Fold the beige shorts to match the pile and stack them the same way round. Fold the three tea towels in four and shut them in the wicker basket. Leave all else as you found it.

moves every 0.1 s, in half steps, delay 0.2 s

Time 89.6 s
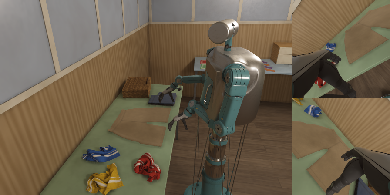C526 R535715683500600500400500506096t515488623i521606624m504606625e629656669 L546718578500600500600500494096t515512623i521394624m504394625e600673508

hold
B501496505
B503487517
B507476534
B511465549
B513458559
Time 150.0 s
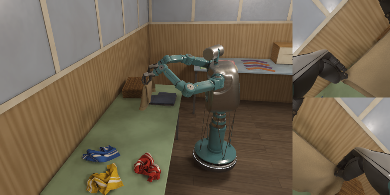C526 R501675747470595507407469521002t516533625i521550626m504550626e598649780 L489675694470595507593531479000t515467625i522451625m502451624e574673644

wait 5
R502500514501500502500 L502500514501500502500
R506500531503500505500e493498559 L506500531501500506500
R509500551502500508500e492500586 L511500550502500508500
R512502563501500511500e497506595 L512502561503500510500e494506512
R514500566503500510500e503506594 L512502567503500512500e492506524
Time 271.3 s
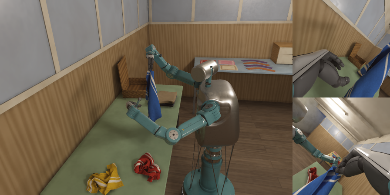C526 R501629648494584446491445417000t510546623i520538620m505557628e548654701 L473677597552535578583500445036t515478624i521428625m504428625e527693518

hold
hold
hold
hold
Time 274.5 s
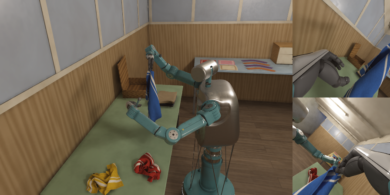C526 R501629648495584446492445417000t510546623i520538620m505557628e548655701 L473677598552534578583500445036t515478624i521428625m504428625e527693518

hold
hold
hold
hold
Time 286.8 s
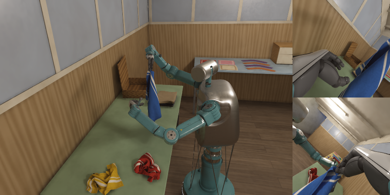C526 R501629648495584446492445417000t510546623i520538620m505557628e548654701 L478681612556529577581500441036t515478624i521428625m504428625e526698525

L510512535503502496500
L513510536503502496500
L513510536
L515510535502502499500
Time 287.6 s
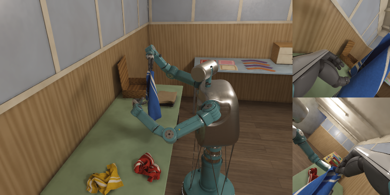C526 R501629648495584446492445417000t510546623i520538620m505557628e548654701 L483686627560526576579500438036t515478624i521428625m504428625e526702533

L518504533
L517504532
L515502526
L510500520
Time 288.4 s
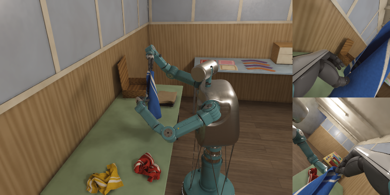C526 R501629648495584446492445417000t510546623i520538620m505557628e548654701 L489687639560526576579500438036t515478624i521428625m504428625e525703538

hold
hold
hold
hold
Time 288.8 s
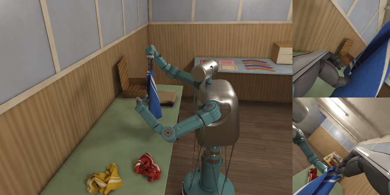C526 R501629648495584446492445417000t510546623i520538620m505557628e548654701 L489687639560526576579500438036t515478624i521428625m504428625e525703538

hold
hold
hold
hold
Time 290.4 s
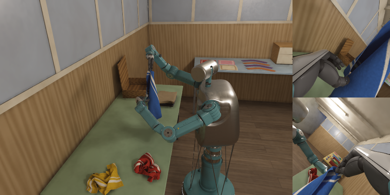C526 R501629648495584446492445417000t510546623i520538620m505557628e548654701 L489687639560526576579500438036t515478624i521428625m504428625e525703538

L506502522500502500500
L507502519
L506502517
L504502513
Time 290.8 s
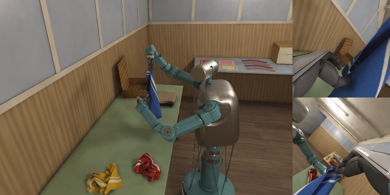C526 R501629648495584446492445417000t510546623i520538620m505557628e548654701 L490688643560526576578500438036t515478624i521428625m504428625e525703541

hold
L501500502
hold
hold
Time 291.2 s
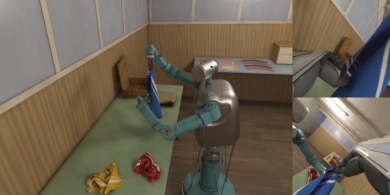C526 R501629648495584446492445417000t510546623i520538620m505557628e548654701 L491688646560526575578500438036t515478624i521428625m504428625e525703542

hold
hold
hold
hold
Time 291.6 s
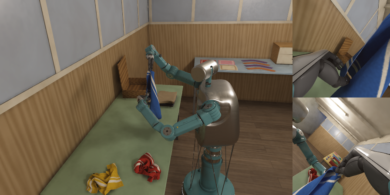C526 R501629648495584446492445417000t510546623i520538620m505557628e548654701 L491688646560526575578500438036t515478624i521428625m504428625e525703542

hold
hold
hold
hold
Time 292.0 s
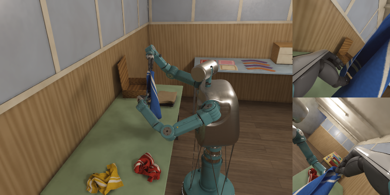C526 R501629648495584446492445417000t510546623i520538620m505557628e548654701 L491688646560526575578500438036t515478624i521428625m504428625e525703542

hold
hold
hold
hold
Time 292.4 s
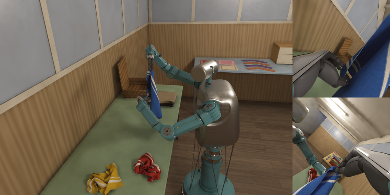C526 R501629648495584446492445417000t510546623i520538620m505557628e548654701 L491688646560526575578500438036t515478624i521428625m504428625e525703542

hold
hold
hold
hold
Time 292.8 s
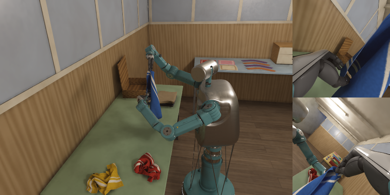C526 R501629648495584446492445417000t510546623i520538620m505557628e548654701 L491688646560526575578500438036t515478624i521428625m504428625e525703542

hold
hold
hold
hold
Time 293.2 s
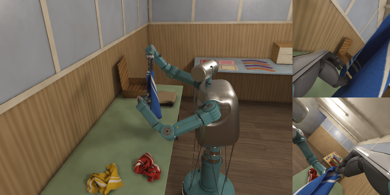C526 R501629648495584446492445417000t510546623i520538620m505557628e548654701 L491688646560526575578500438036t515478624i521428625m504428625e525703542

hold
hold
hold
hold
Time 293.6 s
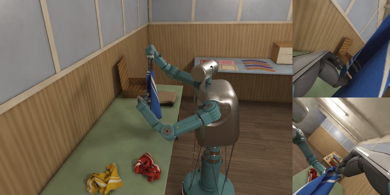C526 R501629648495584446492445417000t510546623i520538620m505557628e548654701 L491688646560526575578500438036t515478624i521428625m504428625e525703542

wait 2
Lt500495500i500505500m500505500
hold
Li500505500
Lt500496500i500506500m500505500
Li500505500
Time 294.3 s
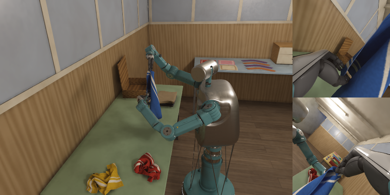C526 R501629648495584446492445417000t510546623i520538620m505557628e548654701 L491688646560526575578500438028t515474624i521432625m504432625e525703542

Lt500497500i500506500m500505500
Lt500497500i500506500m500505500
Lt500497500i500506500m500505500
Lt500497500i500506500m500505500
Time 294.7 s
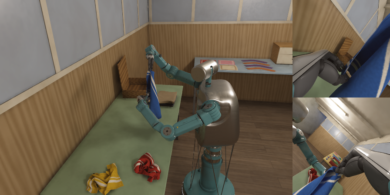C526 R501629648495584446492445417000t510546623i520538620m505557628e548654701 L491688646560526575578500438019t515471624i521438626m504437625e525703542

Lt500496500i500506500m500505500
Lt500496500i500506500m500505500
Lt500496500i500506499m500505500
Lt500496500i500507499m500505500
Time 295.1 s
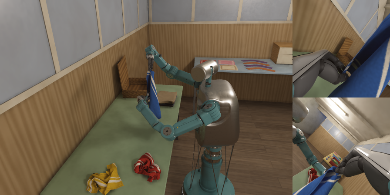C526 R501629648495584446492445417000t510546623i520538620m505557628e548654701 L491688646560526575578500438009t515468624i521445626m504443625e525703542

Lt500496500m500505500
Lt500496500m500505500
Lt500495500i500503499m500505500
Lt500493500m500505500
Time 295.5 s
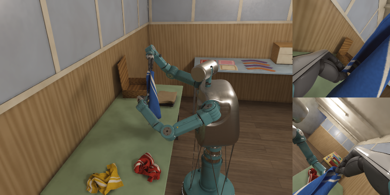C526 R501629648495584446492445417000t510546623i520538620m505557628e548654701 L491688646560526575578500438000t515465625i521450625m504448626e525703542

Lt500492497i499505498m500503498
Lt502476491i498515493m501509495
Lt504463482i496525488m501514492
Lt505458478i497528485m501515491
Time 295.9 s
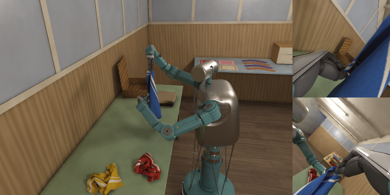C526 R501629648495584446492445417000t510546623i520538620m505557628e548654701 L491688646560526575578500438000t515464625i521450625m504451626e525703542

hold
Lt505458478
Lm501513492
hold
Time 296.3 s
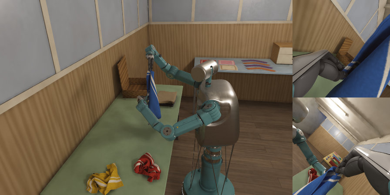C526 R501629648495584446492445417000t510546623i520538620m505557628e548654701 L491688646560526575578500438000t516464625i521451625m505454625e525703542

hold
hold
hold
hold
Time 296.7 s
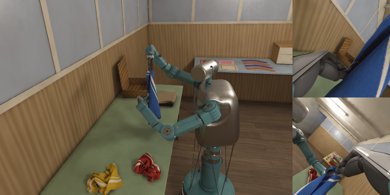C526 R501629648495584446492445417000t510546623i520538620m505557628e548654701 L491688646560526575578500438000t516464625i521451625m504455624e525703542

hold
hold
hold
hold
hold
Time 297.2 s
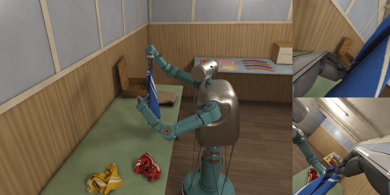C526 R501629648495584446492445417000t510546623i520538620m505557628e548654701 L491688646560526575578500438000t516464625i521451625m504455624e525703542

hold
hold
hold
hold
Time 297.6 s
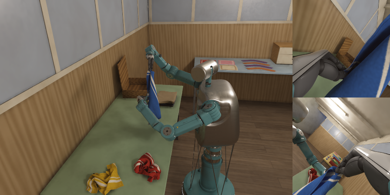C526 R501629648495584446492445417000t510546623i520538620m505557628e548654701 L491688646560526575578500438000t516464625i521451625m504455624e525703542

hold
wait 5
R500500504503500501500 L498496496497498504500
R499498507504500503500 L496490491495494507500
R499496512505500506500 L492484484492492511500
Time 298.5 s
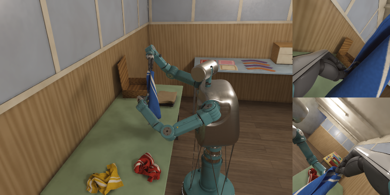C526 R501629648495584446492445417000t510546623i520538620m505557628e548654701 L491688646560526575578500438000t516464625i521451625m504455624e525703542

R498496514506500508500 L490482480488490512500
R494496516508502507500 L490480478488490512500
R494496516508502507500 L488480479487490515500
R496494515508502507500 L488480479487490515500e492464475
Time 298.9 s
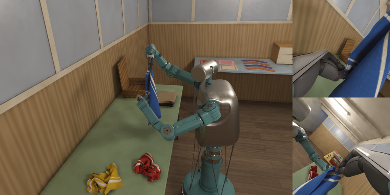C526 R500629651492585449494448415000t510546623i520538620m505557628e549652701 L490685643554534577581502442000t516464625i522451625m504455624e524700538

R496496515508500507500 L490480480487490515500
R496496515508500507500 L490480478487490515500
R496496515508502507500 L490480478488490512500
R494498516508502507500 L490480480488490512500
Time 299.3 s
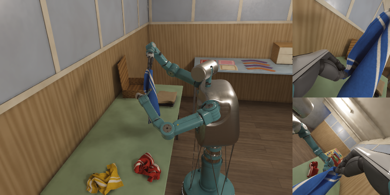C526 R499628654486588454496453412000t510546623i520538620m505557628e550649701 L487682639544547577585506448000t516464625i522451625m504456624e522693533

R494498516506502508500 L491478482487490515500
R495500513506500508500 L491478482487490515500
R495502513508500507500 L490478483487490515500
R494504512508502507500 L490478483487490515500
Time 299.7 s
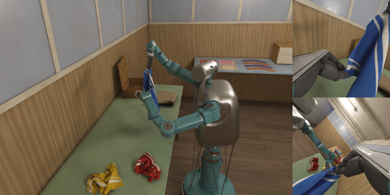C526 R498627658481589458497457410000t510546623i520538620m505557628e551646701 L485678634533558575588510454000t516464625i522450625m504456624e522687530

R494504512508502507500 L492478484487490515500m501510494
R494504514508502507500 L492478484488490512500
R494502514508500507500 L492478484488490512500
R494504512508500507500 L492478484487490515500
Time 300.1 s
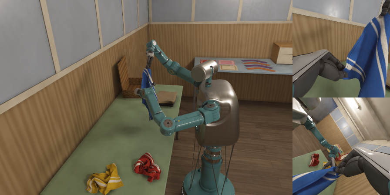C526 R496628661476590464499462407000t510546623i520538620m505557628e552645701 L482673630520567571590516459000t516463625i522450625m504456624e521681528

R494504512508502507500 L492478484487490515500
R494506512508502507500 L492478484487490515500
R494506512506500508500 L491478486487490515500
R492508511506500508500 L492478488487490515500t504458478
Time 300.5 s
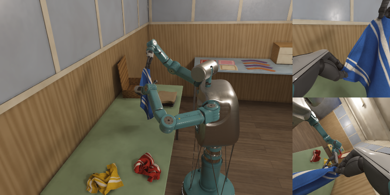C526 R495629664471590469500467405000t510546623i520538620m505557628e552644702 L480669626508575566591521464000t516463625i522450625m505456624e521675526

R491510509508502507500e507502510 L495478489488490512500
R493512508508502507500 L494476487488488512500
R495510509508500507500 L494478487487488515500
R494512510508502507500 L492478488487490515500
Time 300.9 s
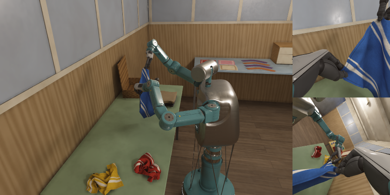C526 R493631666465590474501472404000t510546623i520538620m505557628e553645703 L478665623495581558591528469000t516463625i522450626m505456624e521670527

R491512509508502507500 L492478488487490515500
R493512508506500508500 L492478488487490515500
R493512508505500506500 L495478489488490512500
R493512508508502507500 L496478491488490512500
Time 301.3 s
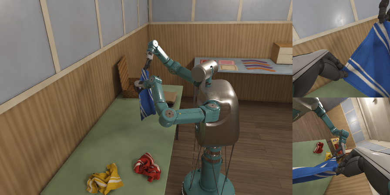C526 R491633668460589480501478402000t510546623i520538620m505557628e554646705 L476660620482585550590535474000t517463625i522450626m505456624e521665527

R492514506508502507500 L494478492487490515500e503472505
R491516504508500507500 L495478494487490515500e503470507
R491516504508500507500 L495478494487490515500
R491516504506502508500 L495478494487490515500
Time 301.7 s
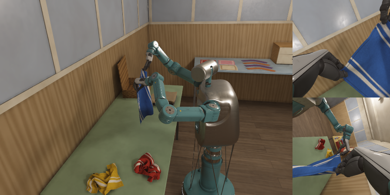C526 R489636670455588484501483401000t510546623i520538620m505557628e554648707 L474655618470587540588542477000t517462625i522449626m505456624e521659529

R491518504505502506500 L495478494487490515500
R490518503508502507500 L495478494486488513500
R492516502508500507500 L495480494488488512500
R493516503508500507500 L495478494489490514500
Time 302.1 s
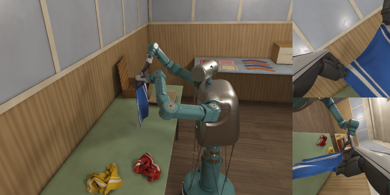C526 R487639671450586489501488401000t510546623i520538620m505557628e554651709 L472650616458586529585549479000t517462625i522449626m505457624e522654531

R491516504508502507500 L493480495489490514500
R490514503505502506500 L496482495490492511500
R495510503504500503500 L496488497493494508500
L498494496495496504500
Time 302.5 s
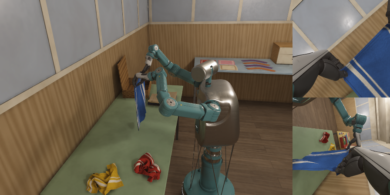C526 R485643672445583495501494400000t510546623i520538620m505557628e554654710 L471646614447583518581555481000t517462625i522449626m505457623e522650534

R498502501501500502500 L499498498
hold
hold
hold
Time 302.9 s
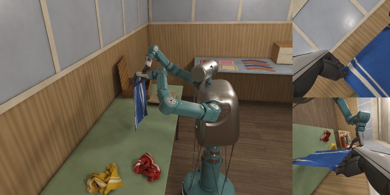C526 R484644672444582496501496400000t510546623i520538620m505557628e554654711 L470644614444582513580558481000t517462625i522449626m505457623e523648535

hold
hold
hold
hold
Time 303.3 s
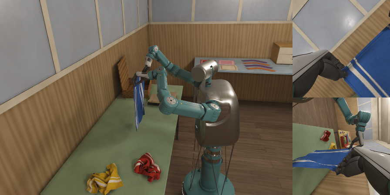C526 R484644672443582496501496400000t510546623i520538620m505557628e554655711 L470644614444582513580558481000t517462625i522449626m505457623e523648535

hold
hold
hold
hold
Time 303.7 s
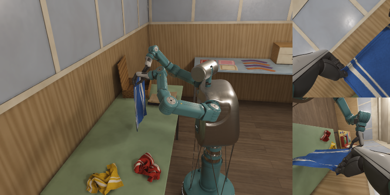C526 R484644672443582496501496400000t510546623i520538620m505557628e554655711 L470644614444582513580558481000t517462625i522449626m505457623e523648535

hold
hold
hold
hold
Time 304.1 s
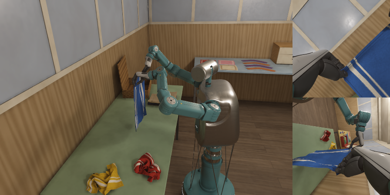C526 R484644672443582496501496400000t510546623i520538620m505557628e554655711 L470644614444582513580558481000t517462625i522449626m505457623e523648535

hold
hold
hold
hold
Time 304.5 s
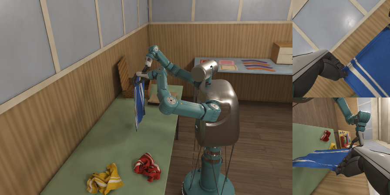C526 R484644672443582496501496400000t510546623i520538620m505557628e554655711 L470644614444582513580558481000t517462625i522449626m505457623e523648535

hold
hold
hold
hold
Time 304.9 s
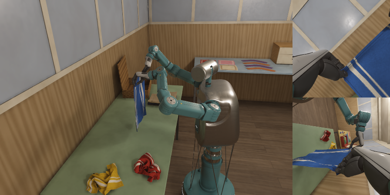C526 R484644672443582496501496400000t510546623i520538620m505557628e554655711 L470644614444582513580558481000t517462625i522449626m505457623e523648535

hold
hold
hold
hold
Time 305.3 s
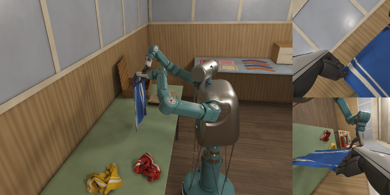C526 R484644672443582496501496400000t510546623i520538620m505557628e554655711 L470644614444582513580558481000t517462625i522449626m505457623e523648535

hold
hold
hold
hold
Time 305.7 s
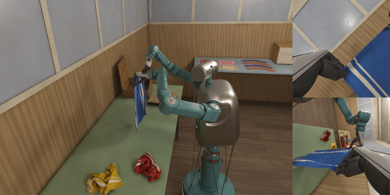C526 R484644672443582496501496400000t510546623i520538620m505557628e554655711 L470644614444582513580558481000t517462625i522449626m505457623e523648535

R496506502 L496506500
R490512503 L490512503
R484520503 L484520503
R482526504 L480526505
R482530504 L482530504500502500500
